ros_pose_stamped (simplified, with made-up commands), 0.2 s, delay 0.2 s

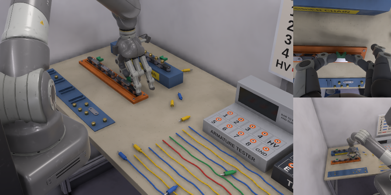R 620 185 849, -2 -3 -100, -27 -96 4, 22, tips 0 -26 158, 30 95 176, 0 19 160, -30 95 175. Camera -289 -621 1557, 65 52 -55, 61 -79 -3
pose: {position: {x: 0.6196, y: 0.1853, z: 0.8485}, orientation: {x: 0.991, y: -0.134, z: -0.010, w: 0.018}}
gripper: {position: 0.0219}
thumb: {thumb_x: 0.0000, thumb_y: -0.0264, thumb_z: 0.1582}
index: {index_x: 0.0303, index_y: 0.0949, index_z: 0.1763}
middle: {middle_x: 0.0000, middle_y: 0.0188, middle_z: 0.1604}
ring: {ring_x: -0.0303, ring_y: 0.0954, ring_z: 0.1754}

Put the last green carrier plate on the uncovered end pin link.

pose: {position: {x: 0.6197, y: 0.1855, z: 0.8470}, orientation: {x: 0.991, y: -0.134, z: -0.009, w: 0.018}}
gripper: {position: 0.0207}
thumb: {thumb_x: 0.0000, thumb_y: -0.0269, thumb_z: 0.1582}
index: {index_x: 0.0303, index_y: 0.0953, index_z: 0.1761}
middle: {middle_x: 0.0000, middle_y: 0.0193, middle_z: 0.1604}
ring: {ring_x: -0.0303, ring_y: 0.0961, ring_z: 0.1751}
